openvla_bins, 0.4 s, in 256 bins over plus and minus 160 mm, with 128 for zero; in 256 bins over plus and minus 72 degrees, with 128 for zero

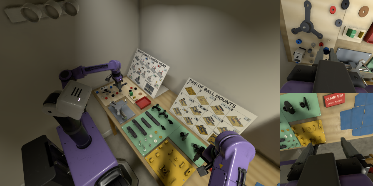R 272 306 513, 2 71 70, 61 55 -57, 94. L -179 -54 1087, 3 71 71, 61 55 -57, 21. Base. Camera 811, -2 -71 -70

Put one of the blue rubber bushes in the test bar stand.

128 128 128 128 128 128 255 111 165 65 128 128 128 49 128 128 128
